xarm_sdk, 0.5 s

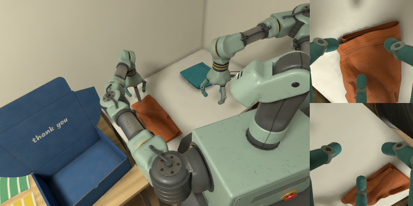R 384 -117 180, 0 0 -100, -43 90 0, 68, tips 0 -42 147, 36 21 147, -36 21 147. L 649 202 77, -3 -5 -100, 48 -87 3, 75, tips 0 46 146, 39 -23 147, -39 -22 146. Base. Camera -149 265 785, 70 -13 -71, -30 -95 -11
right.set_servo_cartesian([383.5, -117.3, 179.5, -180.0, 0.1, -154.8])
right.set_gripper_position(405)
right.move_thumb(0.0, -41.6, 146.8)
right.move_index(36.3, 20.9, 146.6)
right.move_middle(-36.5, 20.8, 146.8)
left.set_servo_cartesian([649.5, 201.5, 77.2, 178.5, 2.9, 28.9])
left.set_gripper_position(448)
left.move_thumb(0.0, 45.6, 146.3)
left.move_index(39.4, -22.9, 146.7)
left.move_middle(-39.2, -22.4, 146.4)
base.move(0.0, 0.0, 0.0)

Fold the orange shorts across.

right.set_servo_cartesian([383.6, -117.5, 179.5, -180.0, 0.1, -154.8])
right.set_gripper_position(406)
right.move_thumb(0.0, -41.7, 146.8)
right.move_index(36.3, 20.8, 146.7)
right.move_middle(-36.3, 21.5, 146.8)
left.set_servo_cartesian([657.9, 184.5, 49.4, 181.2, 3.1, 41.5])
left.set_gripper_position(449)
left.move_thumb(0.0, 46.1, 146.3)
left.move_index(40.0, -23.2, 146.8)
left.move_middle(-39.2, -22.9, 146.5)
